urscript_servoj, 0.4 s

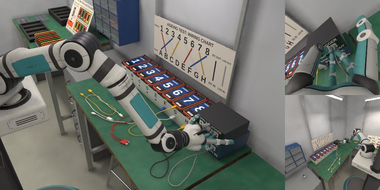R joints 47 63 83 116 51 33, 702 -432 140, 95 1 -32, -32 0 -95, 9, tips 0 -8 143, 91 -30 144, 9 11 145, -9 13 146, -89 -29 145. Torso joints 737. Base. Camera 75 -950 861, 42 71 -57, 85 -52 -1
servoj([0.8198, 1.0932, 1.4435, 2.0238, 0.8893, 0.5733])
rq_move(240)
set_thumb([0.000, -0.008, 0.143])
set_index([0.091, -0.030, 0.144])
set_middle([0.009, 0.011, 0.145])
set_ring([-0.009, 0.013, 0.146])
set_little([-0.089, -0.029, 0.145])
set_torso([0.737])
set_base([0.000, 0.000, 0.0000])

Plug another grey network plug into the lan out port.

servoj([0.8134, 1.0947, 1.4341, 2.0312, 0.8885, 0.5727])
rq_move(255)
set_thumb([0.000, -0.010, 0.144])
set_index([0.089, -0.029, 0.145])
set_middle([0.006, 0.009, 0.144])
set_ring([-0.006, 0.008, 0.144])
set_base([0.000, 0.000, 0.0005])
